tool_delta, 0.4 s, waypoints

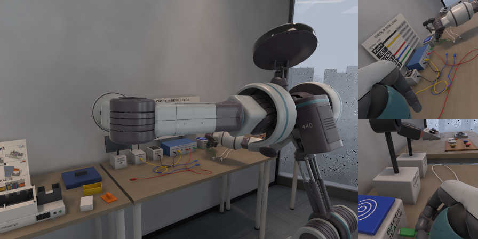R 265 599 1898, -32 80 50, 85 1 53, 0, tips 23 49 132, 28 68 137, 8 56 78. L -241 336 1128, 0 98 19, -31 18 -93, 10, tips 22 -37 154, 23 -79 155, 9 -55 93. Base. Camera 1425, 0 18 98, 100 0 0

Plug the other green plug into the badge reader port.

R499499502500500500500t503510495i503486492m500499501 L499500501500500500499t500500500i499499500m500500500 B500500501
